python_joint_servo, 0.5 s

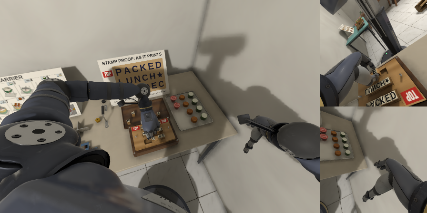R joints 52 45 -59 133 35 -98 69, 458 -147 260, 0 0 -100, 100 0 0, 96, tips 15 -12 123, 21 106 124, 4 106 125, -13 107 122, -28 104 102. L joints 48 60 -75 103 110 -78 -101, 334 226 111, -8 -8 -99, 69 72 -12, 5, tips 15 -32 124, 16 -60 125, 6 -44 65, -10 -41 58, -22 -41 53. Torso joints 785. Base. Head 29 52. Camera 115 36 709, 53 30 -79, 49 -87 0
right.servo_j([0.904, 0.781, -1.024, 2.313, 0.616, -1.705, 1.198])
right.gripper.move(0.096)
right.move_thumb(0.015, -0.012, 0.123)
right.move_index(0.021, 0.106, 0.124)
right.move_middle(0.004, 0.106, 0.125)
right.move_ring(-0.013, 0.107, 0.122)
right.move_little(-0.028, 0.104, 0.102)
left.servo_j([0.843, 1.046, -1.316, 1.805, 1.914, -1.358, -1.762])
left.gripper.move(0.005)
left.move_thumb(0.015, -0.032, 0.124)
left.move_index(0.016, -0.060, 0.125)
left.move_middle(0.006, -0.044, 0.065)
left.move_ring(-0.010, -0.041, 0.058)
left.move_little(-0.022, -0.041, 0.053)
torso.move(0.785)
base.move(0.000, 0.000, 0.000)
head.move(0.513, 0.912)

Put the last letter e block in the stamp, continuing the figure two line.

right.servo_j([0.906, 0.780, -1.023, 2.313, 0.618, -1.707, 1.198])
left.servo_j([0.831, 1.041, -1.323, 1.808, 1.911, -1.335, -1.758])
left.gripper.move(0.000)
left.move_thumb(0.016, -0.042, 0.121)
left.move_index(0.017, -0.050, 0.122)
left.move_middle(0.007, -0.045, 0.062)
left.move_ring(-0.010, -0.042, 0.056)
left.move_little(-0.022, -0.042, 0.050)
